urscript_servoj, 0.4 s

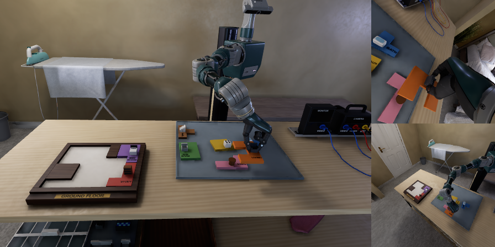R joints 84 67 -80 46 119 -78 -82, 569 -531 116, 9 -8 -99, 57 82 -1, 11, tips 15 28 124, 15 63 125, 7 45 63, -10 43 56, -22 41 51. Torso joints 620. Base. Camera 927 -1135 531, -69 56 -45, 61 79 4
servoj([1.4639, 1.1707, -1.3896, 0.8015, 2.0850, -1.3597, -1.4328])
rq_move(225)
set_thumb([0.015, 0.028, 0.124])
set_index([0.015, 0.063, 0.125])
set_middle([0.007, 0.045, 0.063])
set_ring([-0.010, 0.043, 0.056])
set_little([-0.022, 0.041, 0.051])
set_torso([0.620])
set_base([0.000, 0.000, 0.0000])

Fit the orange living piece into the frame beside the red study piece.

rq_move(255)
set_thumb([0.017, 0.044, 0.120])
set_index([0.018, 0.047, 0.120])
set_middle([0.007, 0.045, 0.062])
set_ring([-0.011, 0.043, 0.055])
set_little([-0.021, 0.041, 0.051])
set_base([-0.049, -0.072, -0.0014])
